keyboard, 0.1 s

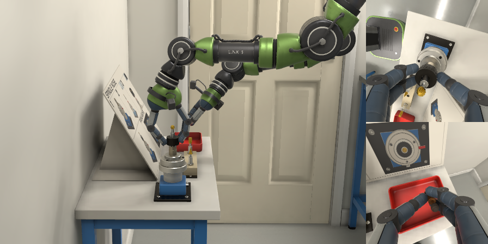R 26 538 1828, -56 77 30, 25 -19 95, 0, tips 0 -7 145, 12 7 146, -12 10 147. L -27 466 1424, 18 98 3, -97 18 -18, 29, tips 0 24 145, 12 -22 146, -12 -22 146. Base. Camera 626, 0 28 96, 100 0 0

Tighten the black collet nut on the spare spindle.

L> q11 z7 thumb 0 3 0 index 0 -2 0 middle 0 -2 0
